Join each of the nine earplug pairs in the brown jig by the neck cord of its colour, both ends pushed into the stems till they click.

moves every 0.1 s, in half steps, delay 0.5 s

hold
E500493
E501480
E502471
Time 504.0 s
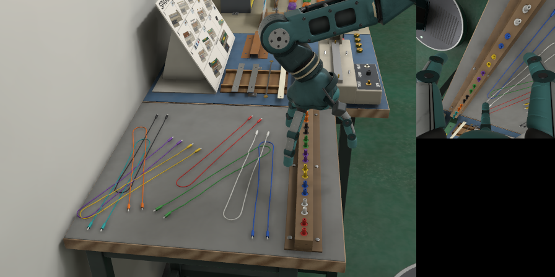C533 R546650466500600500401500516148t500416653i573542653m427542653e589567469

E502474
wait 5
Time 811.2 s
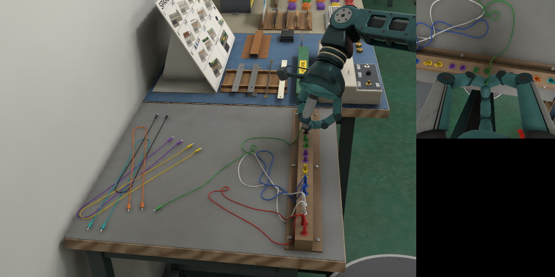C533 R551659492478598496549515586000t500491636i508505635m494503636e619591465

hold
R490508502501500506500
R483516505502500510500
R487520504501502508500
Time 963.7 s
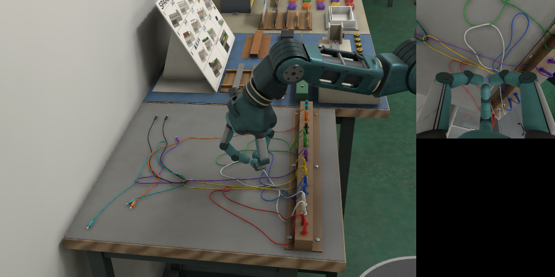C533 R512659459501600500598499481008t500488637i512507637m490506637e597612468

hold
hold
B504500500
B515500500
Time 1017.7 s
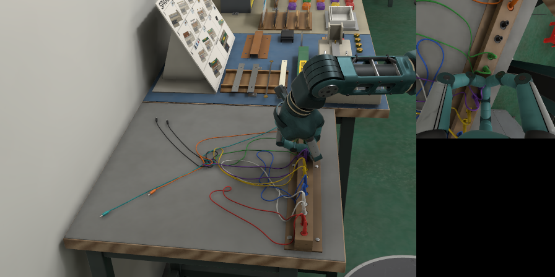C533 R549667481529591529594480471002t500491635i507504636m491505635e612612474

R490502489t500514490i482489483m518490485
Rt500515488i480489480m519489483
R490502489t500515488
R493498493
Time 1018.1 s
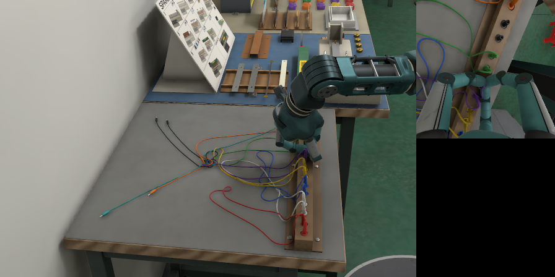C533 R548667480529591529594479471003t500491636i508505637m492505635e612612474

R495494497
R500488500
R502480502
R502468502500502502500t500514490i483490483m518490485
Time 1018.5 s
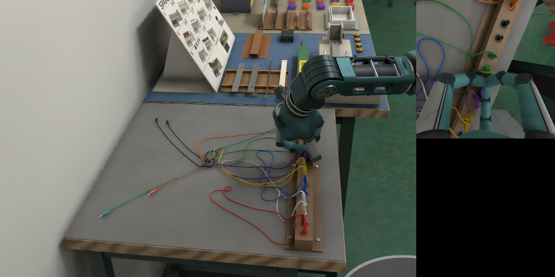C533 R548667480529591529594479471001t500491635i508505636m492505635e612612474

R502462502501508506500t500511493i487492488m514492489
R500472500499524520500
R500488498498540535500
R499498496495548541500t500512492i486492486m516491488
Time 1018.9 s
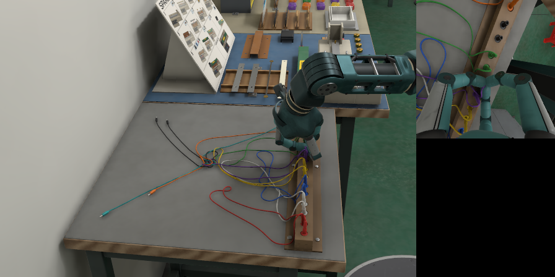C533 R548665480529592528594480472001t500491635i507504636m492505635e612612474

R500500498493550542500t500513491i485491484m517490486
R500500498488552540500t500515489i483490481m519489483
R499500496486554539500t500515488i482490480m520488482
R499502496484552537500
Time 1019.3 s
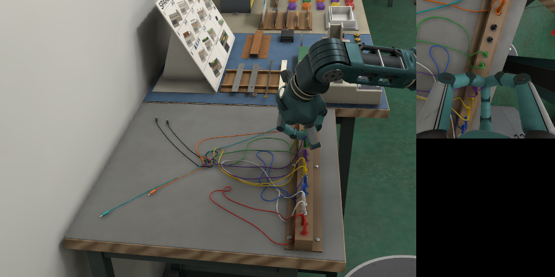C533 R548658480521595525591490460000t500491636i506503637m491505635e614612475

R497502496481548534500
R498500498482540527500
R500500500487530518500t500514490i484491483m518489485
R500500500491516510500t500511493i487493487m515491489
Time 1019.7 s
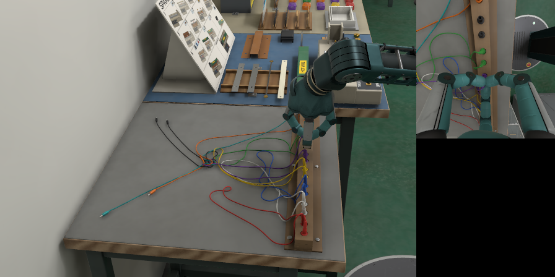C533 R547658479498599514569511428000t500491636i506503637m491505636e622611477

hold
hold
hold
hold
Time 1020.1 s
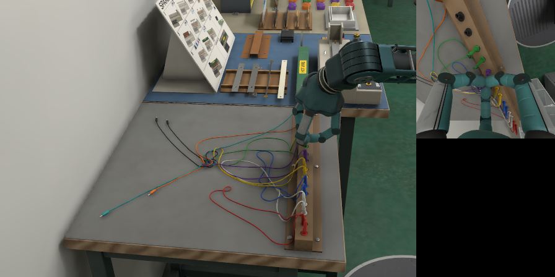C533 R547658479478598505538513408000t500491635i506503637m491505636e628611479

R500502498
hold
hold
R502500500
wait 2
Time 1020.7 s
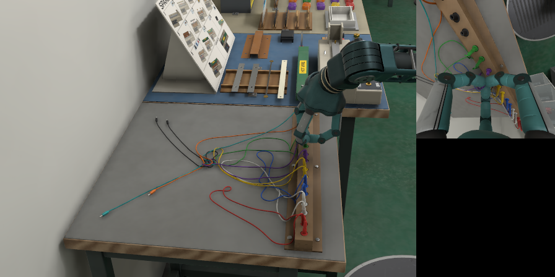C533 R546658478476597503534511407000t500491636i506503637m491505636e629611479

R498502500500502502500
R488510500501502508500
R480518501502500512500
R492518499
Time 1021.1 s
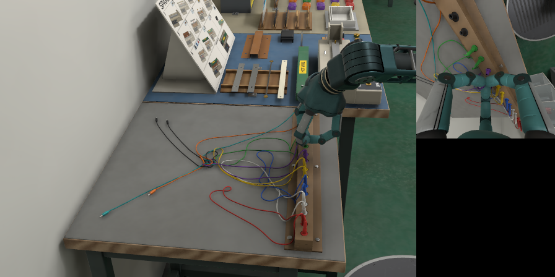C533 R547659478476597503534511407000t500491636i506503637m491505636e629611479

R508514499
R512510498
R508508499
R506506501
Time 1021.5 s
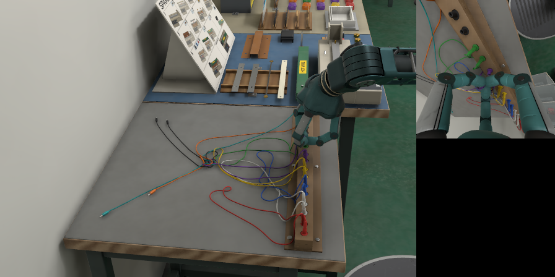C533 R545660478473596504533513406000t500491636i506503637m491505636e629611479

R504506501t500512492i486492486m516491488
R504506501t500514490i485491484m518490485
R504508501t500515489i483490482m519489483
R502508502t500516488i482490480m520488482
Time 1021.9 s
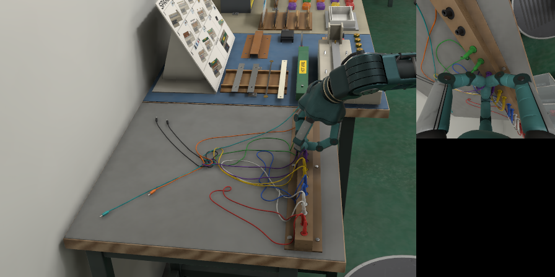C533 R546663478471595504532514407001t500491636i506503637m491505636e631610480

R502510502
R500512502
R500512500
R500514500
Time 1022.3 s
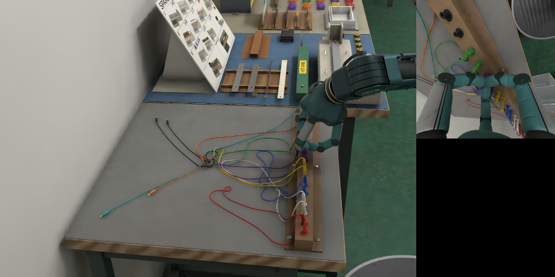C533 R546663478470595504532514407000t500491636i506503637m491505636e631610480

R502514502
R504516501
R504516499
hold
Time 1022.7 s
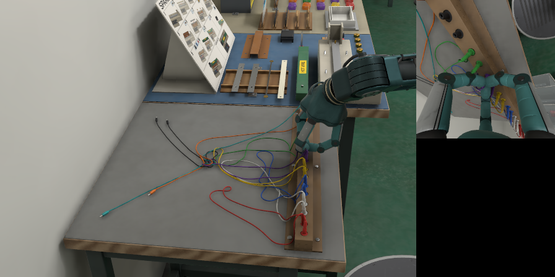C533 R546664478470595504533515407000t500491635i506503636m491505635e632610480

R504516501
R504516501502500498500
hold
hold
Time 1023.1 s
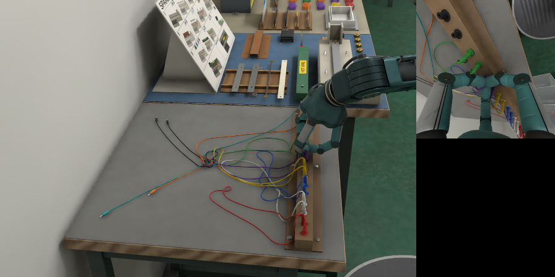C533 R546665478470595505532515407000t500491635i506503636m491505635e632610480

R504514501i482490482
R502508500t500513490i485491484m518490485
R500504500t500505495i494496492m509495493
R500502500t500497500i504502499m499501500
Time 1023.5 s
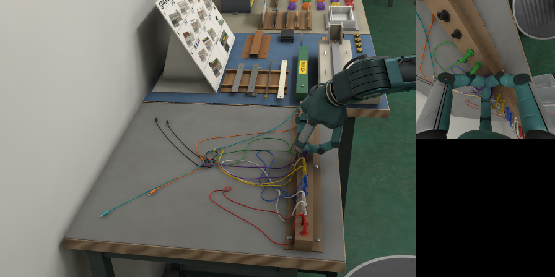C533 R546665478469595505532516407000t500491635i506503636m491505635e632610481

R500500500499500496500t500494501i507504500m496502501
R500496500497500482500t500494502i508505501m495503502
R498492500495500468500i505503502
R496492501494500463500t500499501i502501501m498501501
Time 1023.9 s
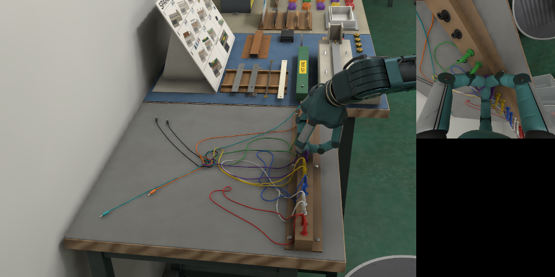C533 R546665478470595505532515407000t500491635i506503636m491505635e632610481

R496494499494500464500
R498494500496500478500t500501500m501500500
R500496500499500492500
hold
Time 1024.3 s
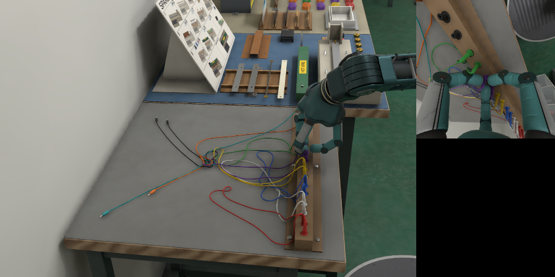C533 R547664478479598504534511406013t500485636i513507636m488507636e629611479

R500500500t500503500i497498500m502499500
Rt500505500i495497500m504498500
Rt500505500m504498500
Rt500505500i495497500m504497500
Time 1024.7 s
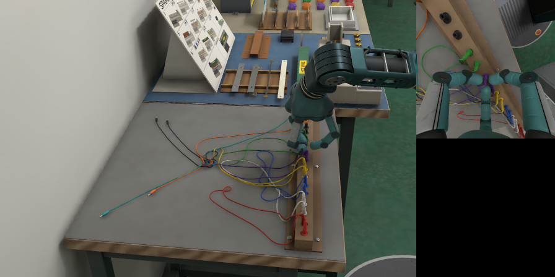C533 R547663478499600500535500406014t500485637i513508637m487508636e618612476

Rt500500499i495497500m501500500
Rt500501499i499500499
Rt500506496i493496494m508496494
Rt500511493i489494489m513492489
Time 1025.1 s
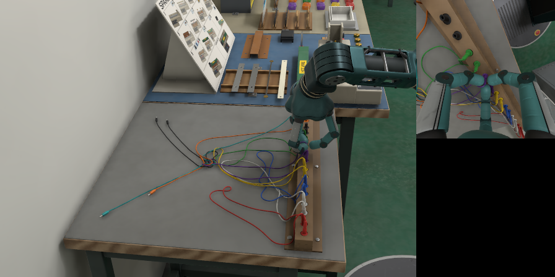C533 R547663478499600500535500406007t500489637i510506637m489506637e617612475

R500502500t500510493i487493489m514492489
R502506500t500510493
R502508500
R504510499i487492489m514492489
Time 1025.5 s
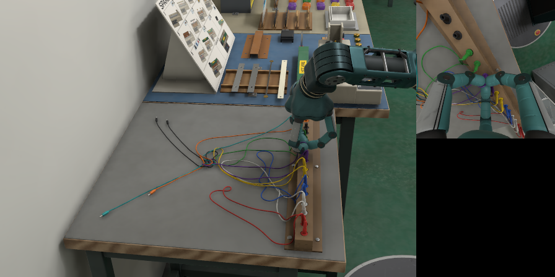C533 R547663478499600500535500406003t500490637i507504637m490506637e617612475

R504514499t500512491i485491487m516491487
Rt500513490i484491485m517490485
R504514501i483490484m518490484
hold
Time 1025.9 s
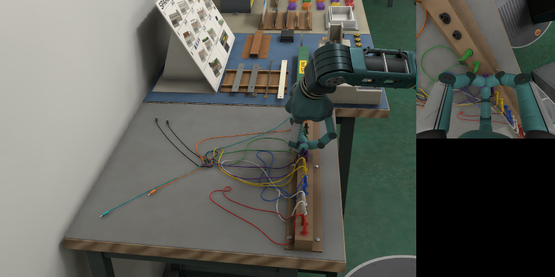C533 R547663478499600500535501406001t500492636i507504636m491505636e617612476

hold
R502510500i483490485m518490485
R502506500t500508494i489494490m512493490
R500502500t500497498i501500497m501500497
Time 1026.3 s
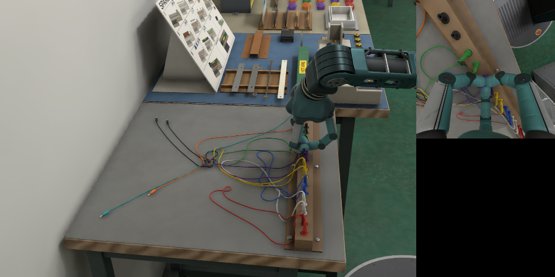C533 R547664478499600500535501406001t500492636i507504636m491505636e618612476

R500500500t500489500i509505500m493504500
R500498500t500488501i511506501m491505501
R500492500t500491502i510506502m491505502
R502476500t500497501i504502501m496502501
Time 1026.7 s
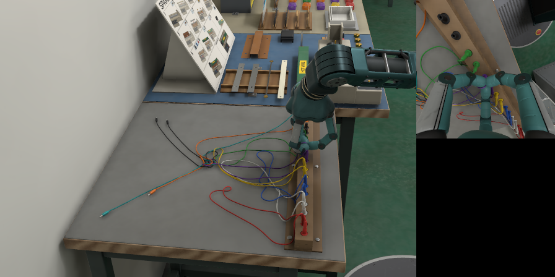C533 R547664478499600500535501406001t500492636i507504636m491505636e618612476

R500460498
R486450490498500502500t500501500
R468450479494500503500t500504500i498499500m502499500
R436464468493500505500t500505500i496498500m504498500
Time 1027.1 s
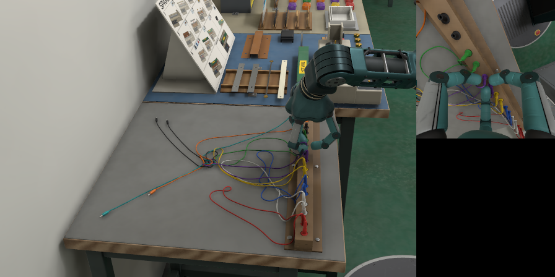C533 R547663478499600500535500406019t500481636i515509635m485509636e618612476

R405480463491500508500t500501500i498499500m502499500
R392490461491500506500t500503498i495497497m505497497
R390490461491500508500t500501500i499499500m502499500
R390488461491500510500t500503498i496498498m504498498
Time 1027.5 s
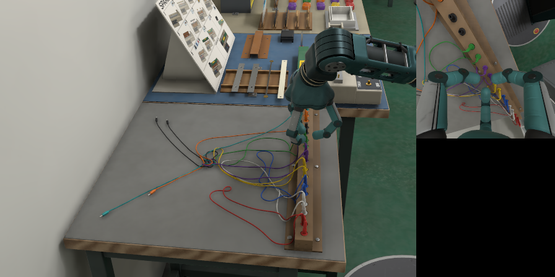C533 R545654476498600499535500406024t500480637i517510636m482510636e616612475

R392488461491500508500t500507496i491495494m509495494
R392490461489500508500t500501500i499499500m501499500
R394492463489500510500t500497502i503502503m497502503
R403498467491500510500t500496503m495503504
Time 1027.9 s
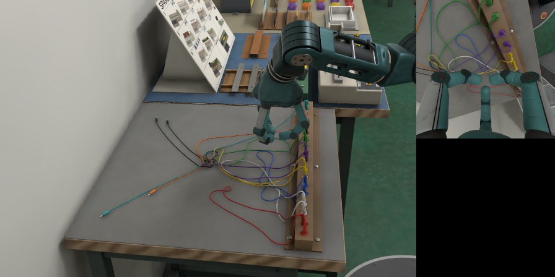C533 R528650469494600494535496406016t500483636i514508635m486508636e599610471

R418506471493500507500
R450520482
R481530493
R496522501
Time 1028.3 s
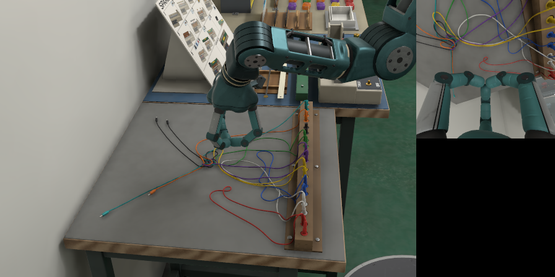C533 R504648461489599487535491407004t500489633i508505632m492505632e579602467

R502508502498500502500
R502502502
hold
hold
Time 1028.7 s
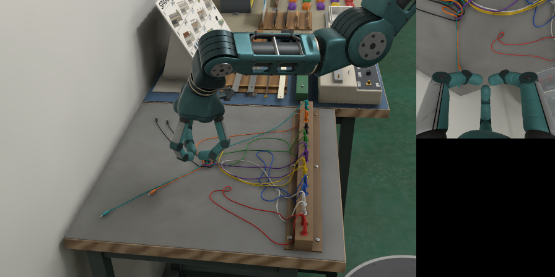C533 R486651454485597482536488407013t500485636i513507636m487508636e565594463

hold
B504500500
B517500500
B533500500
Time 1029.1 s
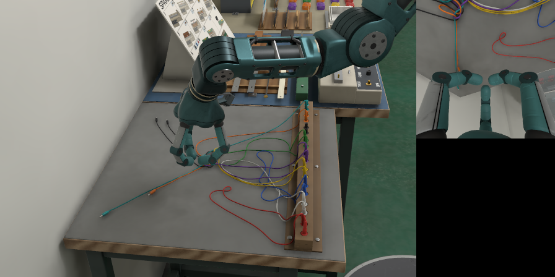C533 R486652454484597481536488407014t500485636i513507636m487508636e565594464

B544500500
B546500500
B541500500
B529500500
hold
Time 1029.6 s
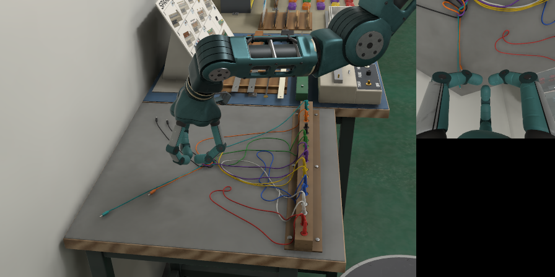C533 R482651455483597481536488407014t500485636i513507636m487508636e563594464

hold
hold
hold
hold
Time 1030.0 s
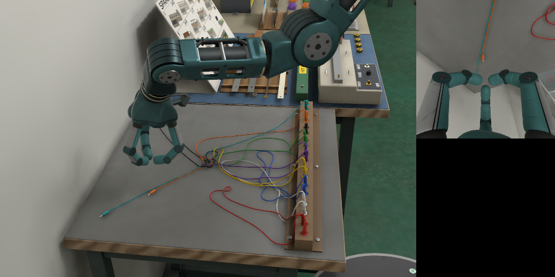C533 R461654458485597481536487408014t500485636i513507636m487508636e544594467

hold
hold
hold
hold
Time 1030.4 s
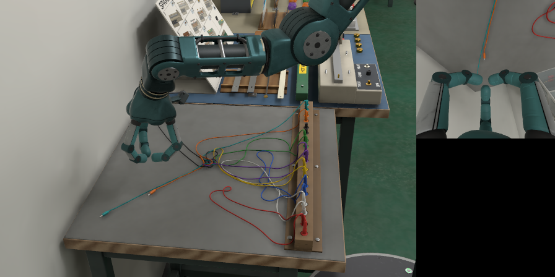C533 R462652458484597481536488407014t500485636i513507636m487508636e541594468

hold
R498504500
R498514500e500512500
R500528500e500528500
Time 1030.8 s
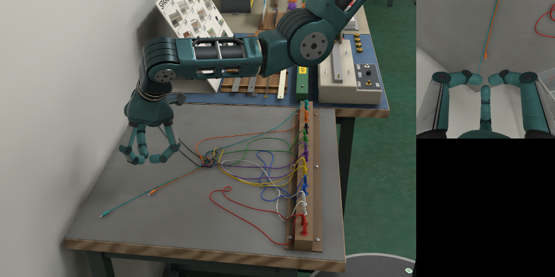C533 R461653458484597481536488407014t500485636i513507636m487508636e541594468

R502540500e500540500
R500544500e500542500
R500542500e500542500
R498532500e500538500
